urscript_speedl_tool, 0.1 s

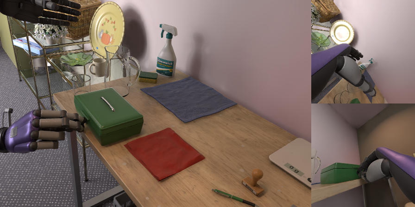R -233 581 779, 94 17 30, 31 -80 -51, 0, tips 27 73 217, 42 96 220, 11 87 216, -18 75 98, -39 73 89. L -353 253 1141, 98 11 -19, -17 -21 -96, 168, tips 26 18 216, 37 -182 218, 7 -183 219, -22 -184 213, -49 -181 180. Camera 610, 4 51 86, 100 -8 0

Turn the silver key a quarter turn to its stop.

speedl(in_tool([0.005, 0.005, -0.010, -0.01, 0.12, -0.71]), a=5) # right
rq_move(255) # right
set_thumb([0.000, 0.000, 0.000]) # right
set_index([0.000, 0.000, 0.000]) # right
set_middle([0.000, 0.000, 0.000]) # right
set_ring([0.000, 0.000, 0.000]) # right
set_little([0.000, 0.000, 0.000]) # right
speedl(in_tool([0.000, 0.000, 0.000, 0.00, 0.00, 0.00]), a=5) # left
rq_move(0) # left
set_thumb([0.000, 0.000, 0.000]) # left
set_index([0.000, 0.000, 0.000]) # left
set_middle([0.000, 0.000, 0.000]) # left
set_ring([0.000, 0.000, 0.000]) # left
set_little([0.000, 0.000, 0.000]) # left
